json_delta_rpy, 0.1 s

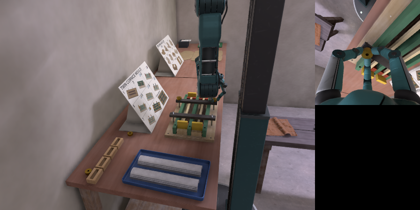R 56 -249 92, 0 0 -100, 99 13 0, 22, tips 0 -20 151, 17 10 151, -16 9 151. Base. Camera 10 947 701, 28 -84 -47, -96 -27 -8

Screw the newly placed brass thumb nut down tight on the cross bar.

{"arm": {"position": {"x": 0.3, "y": -0.4, "z": -0.1}, "rotation": {"roll": -0.2, "pitch": 0.0, "yaw": -1.4}, "grip": 0.04}}
